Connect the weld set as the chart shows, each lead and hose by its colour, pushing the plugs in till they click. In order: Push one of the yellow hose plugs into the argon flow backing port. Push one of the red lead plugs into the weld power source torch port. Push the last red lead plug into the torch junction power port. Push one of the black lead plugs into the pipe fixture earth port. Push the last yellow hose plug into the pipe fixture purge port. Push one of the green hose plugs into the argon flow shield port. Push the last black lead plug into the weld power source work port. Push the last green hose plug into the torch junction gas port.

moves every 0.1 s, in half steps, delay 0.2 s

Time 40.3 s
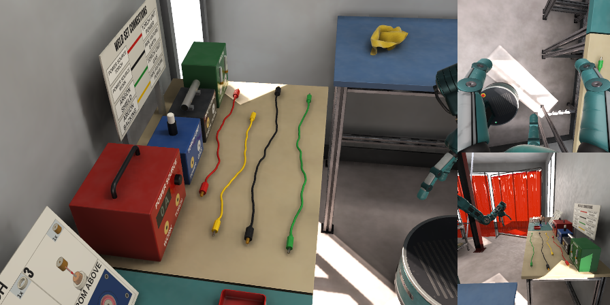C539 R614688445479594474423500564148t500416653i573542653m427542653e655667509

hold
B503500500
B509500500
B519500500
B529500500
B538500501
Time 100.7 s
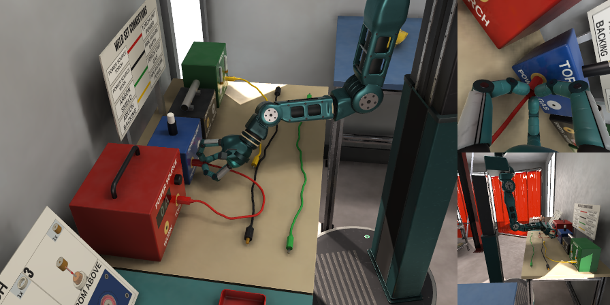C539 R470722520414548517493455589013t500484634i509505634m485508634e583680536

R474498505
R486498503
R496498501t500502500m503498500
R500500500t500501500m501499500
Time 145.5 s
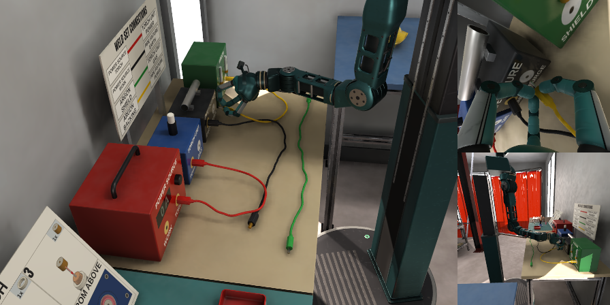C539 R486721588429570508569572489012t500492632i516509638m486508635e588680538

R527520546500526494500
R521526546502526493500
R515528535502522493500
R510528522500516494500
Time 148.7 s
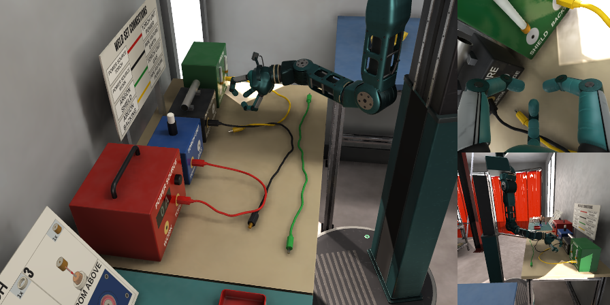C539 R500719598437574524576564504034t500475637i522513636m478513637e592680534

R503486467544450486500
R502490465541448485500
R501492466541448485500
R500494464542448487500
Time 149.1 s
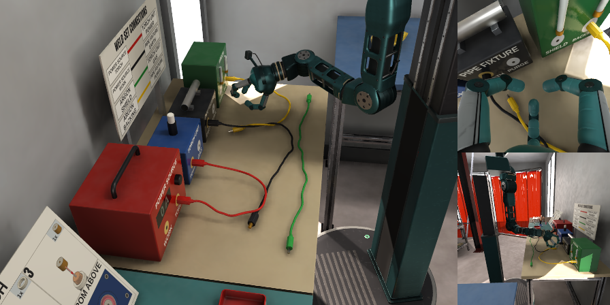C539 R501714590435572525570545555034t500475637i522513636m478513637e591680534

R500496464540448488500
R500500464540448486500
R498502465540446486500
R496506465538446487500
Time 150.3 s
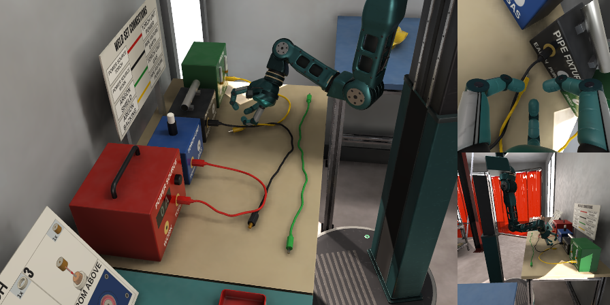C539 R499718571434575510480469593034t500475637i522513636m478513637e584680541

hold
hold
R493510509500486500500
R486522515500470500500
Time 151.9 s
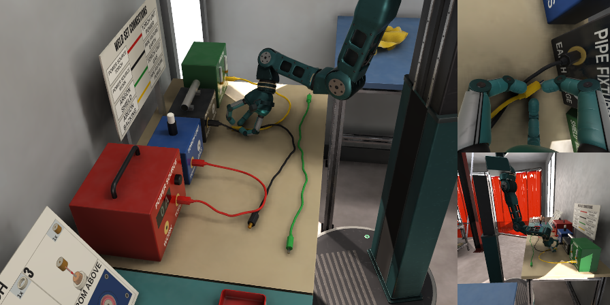C539 R496732574435575492452467581027t500479635i519511636m481511637e575678550

Rt500502501i496498500m504497500
R499504498t500502501i496498500m504497500
Rt500497501i496498500m500500499
Ri496498500
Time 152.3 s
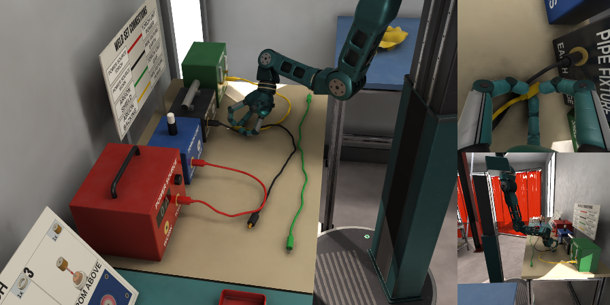C539 R496732574435575492452467581019t500482636i515509636m484509637e575678550

Ri496498500
Ri496498500
Ri496498500
Ri496498500
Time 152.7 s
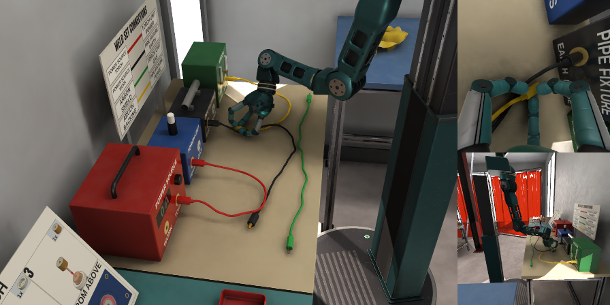C539 R496732574435575492452467581016t500481635i510506636m484509636e575678550

Ri496498500
Rt500500501i499499499m501499499
Rt500503500i496498497m504498498
Rt500503499i496498496m505497497
Rt500503499i496498497
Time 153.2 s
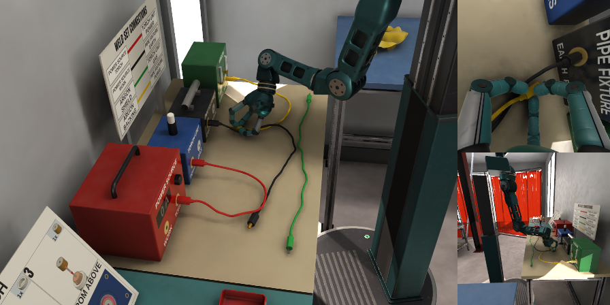C539 R496732574435575492452467581014t500482635i508504637m484509636e575678550

Rt500503499i496498498m506496497
R500498500t500504498i496498498m507496496
R499496503i496498498m508495496
R493496515500508500500
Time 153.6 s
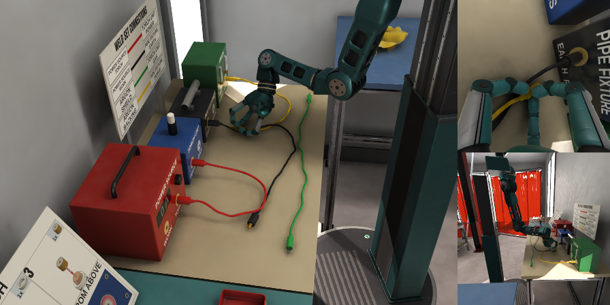C539 R496732574435575492452467581011t500482635i505503634m484509636e575678550

R485496531500518500500t500504499i499500500m506496497
R482498538500522500500
R482498538500522500500
R482500538500524500500t500503498i501500501m505497497
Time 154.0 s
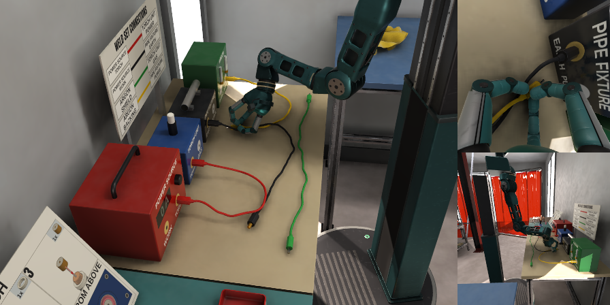C539 R495731577435575496457467584009t500482636i502501633m485509637e574678551

R482500538500524500500
R482500540500522500500t500504498
R484500538501520502500
R489506523501514502500i500500501
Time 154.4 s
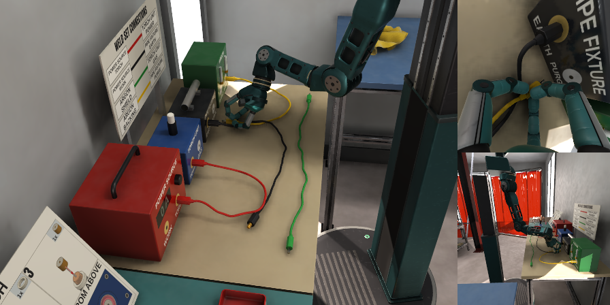C539 R491731586435576508473468591009t500482636i503502633m485509637e571676554

R494510508
R499508503i499499500m506497497
Rt500505498i498499499m507496496
Rt500506497
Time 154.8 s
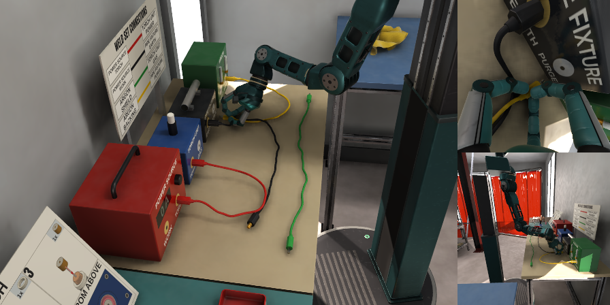C539 R489732590435575513480468593009t500482637i503502634m485509637e571676554

Ri497498498m508495495
Rt500507496i496498497m509495494
hold
R500504500t500508496
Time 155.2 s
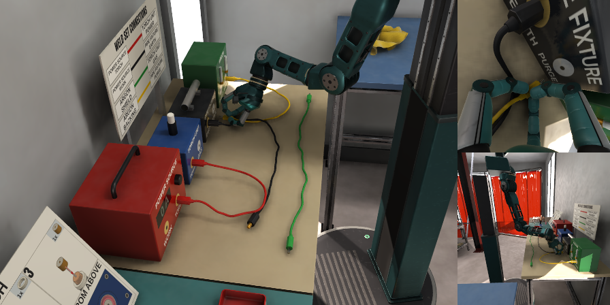C539 R489732591435575513481467593009t500482637i502501634m485508637e571676555

R500498500i498499499
R500490500
R502484499
R502480499
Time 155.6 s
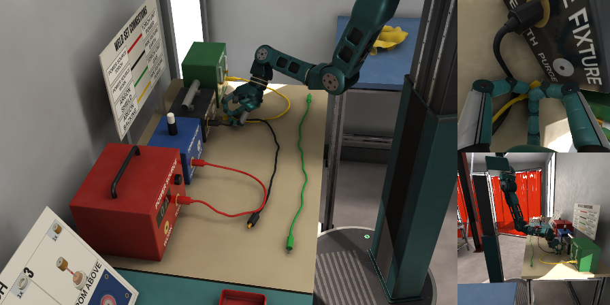C539 R489731590435575513481468593007t500482637i500500632m486508637e571676554

R502476499i500500501m508495495
R501476497t500506497i502501503m506497497
R501478497t500505497i503502503
R502482499t500505497i502501502
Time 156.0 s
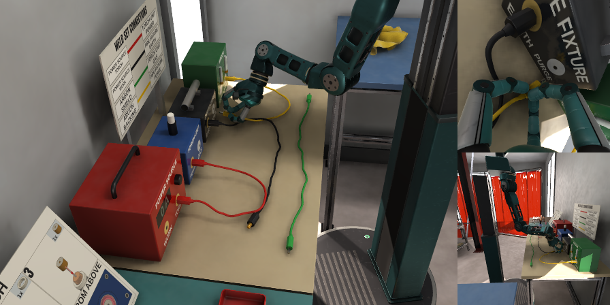C539 R490727591435575513480467592007t500482638i499499631m486508637e571676554

Rt500506496m507496495
Ri499499499
hold
hold
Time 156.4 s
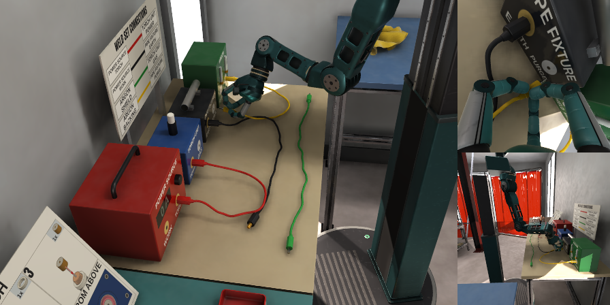C539 R490724590435575513480467592007t500483638i501501633m485509638e572677554

Rt500505497i501500501m506496496
R500504500
R498514501
R497522503
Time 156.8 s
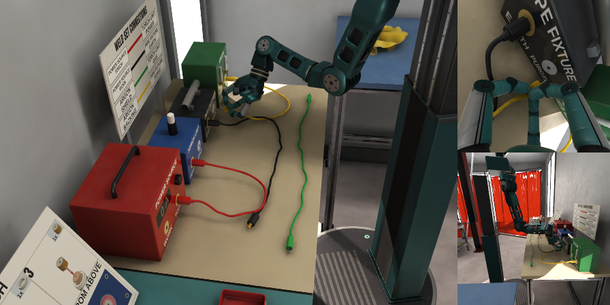C539 R490724590435575513480467592007t500483638i500500633m485509638e572677554

R497526503m507496496
R497524503t500506496i499499499m508496495
R497524503t500505497i500500501m506496496
R495522504500508500500t500503498i501500500m503498498
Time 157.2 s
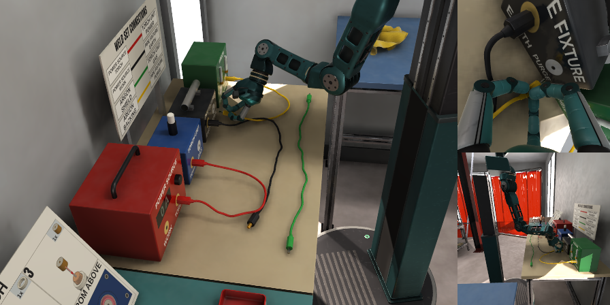C539 R489728591435575513480467592007t500483638i501501633m485509638e571676554

R494518502500520500500t500499500m501500500
R496512499500522500500m499500500
R499512498t500498500i502501501m498501500
R499512498499504498500t500497500i502501501m497502500
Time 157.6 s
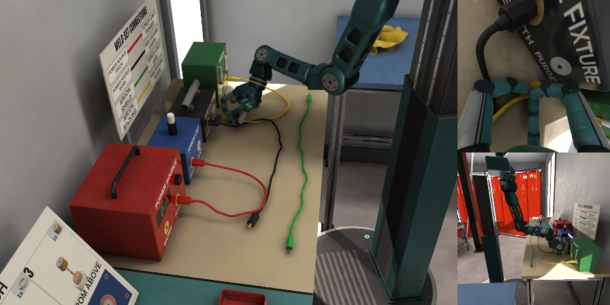C539 R488732592436575519489467594008t500482637i501501633m485509638e572677553

Rt500496500i503502501m497502500
Rt500492499i513507503m494503499
Ri519511505m496502499
Rt500497499i520511504
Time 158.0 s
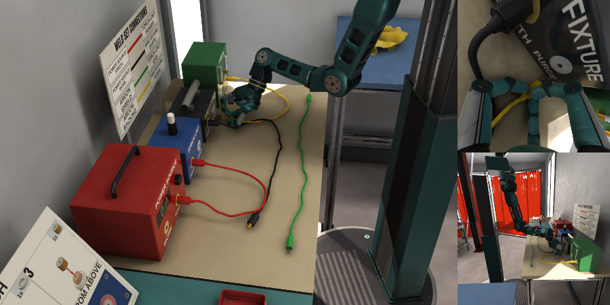C539 R488732592437575521491467594014t500479637i504502631m483510638e572677553

Ri508505502
Rt500507501i497498501m503498501
R502508499i496498501
R500510500i496498500
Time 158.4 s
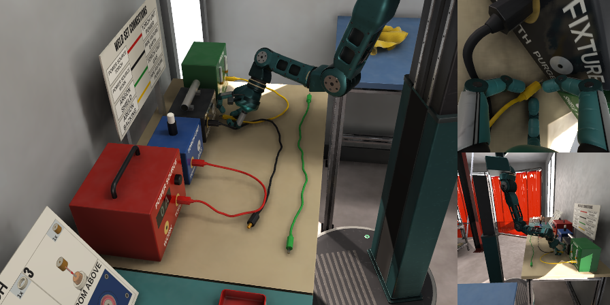C539 R488732592437575520491467594031t500476636i522513636m481511636e572677553

R500510500t500504500i495497500m504498500
R499512498t500499500m499500500
Ri495497500
Ri495497500
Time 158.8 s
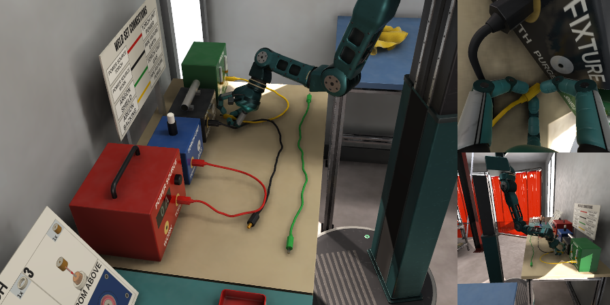C539 R488733592438575521491467594020t500482637i516509637m485509637e571677553

R499510498i495497499
Rt500501500i498499499m501500500
Rt500504498i496498496m504498498
hold
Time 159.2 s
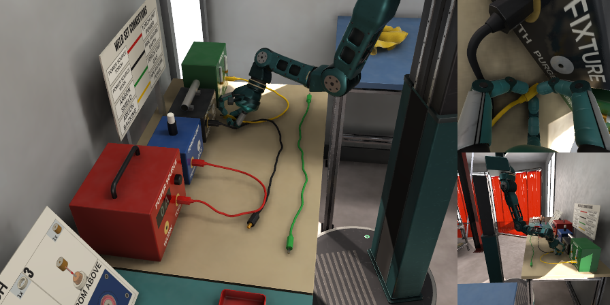C539 R488733592438575521491467594018t500481636i512507637m484509636e571677553

Ri496498497
Rt500503498i496498498m504497498
Rt500504498m505497497
Ri496498498m506497497
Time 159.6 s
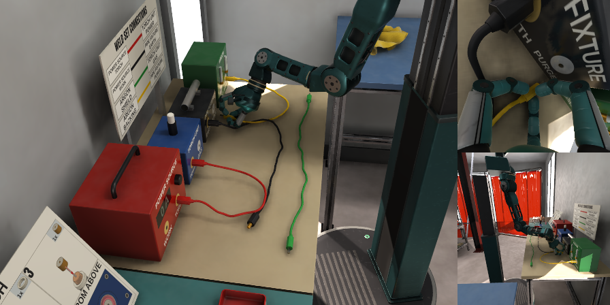C539 R488733592438575521492467594015t500483636i510506634m485509635e572677553

R499508498t500505497i496497498m507496496
R499502498i495497498
R499494498t500506496i494497497m508495495
R499486498t500507496m509495494
R499478498501494502500
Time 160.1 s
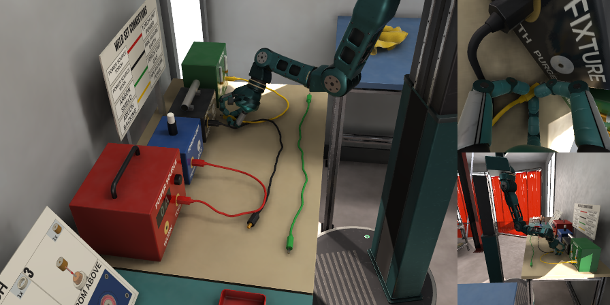C539 R488733592438575521492467594013t500483636i508505633m485509636e572677553

R500474494500484506500t500506497i497498499m508496495
R501474491501476508500i498499500
R500476489501472508500
R499476490501472508500
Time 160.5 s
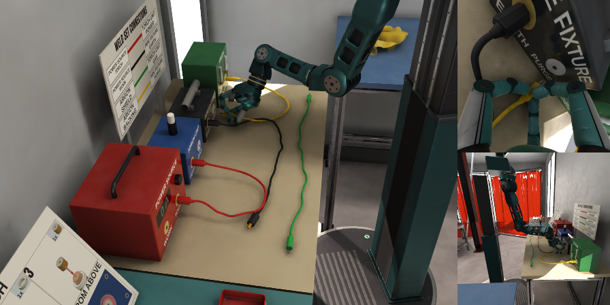C539 R488728590434574516485467593011t500483636i506503631m485509636e572677553

R499478490501472508500
R499482492500476506500
R498490494
R499496498
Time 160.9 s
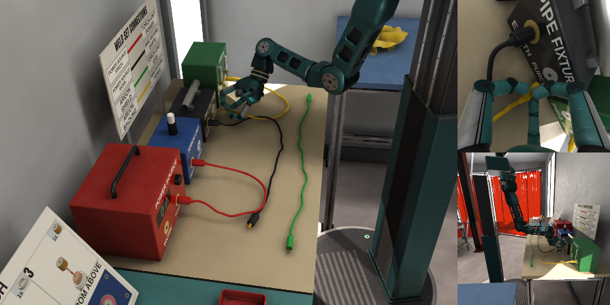C539 R488723588428570503469465588011t500483636i506503632m485509637e570676556

hold
hold
R494496500
R487492500500502500500
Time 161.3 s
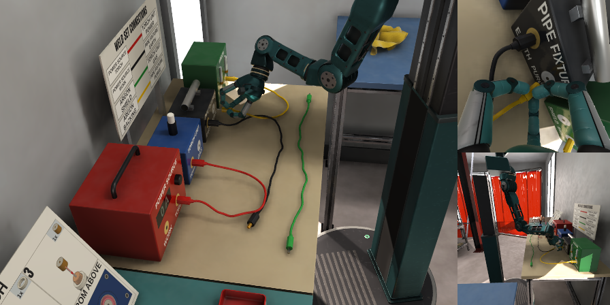C539 R488722587428569500466465587011t500484636i506503632m485509637e570676556

R489494500
hold
hold
hold
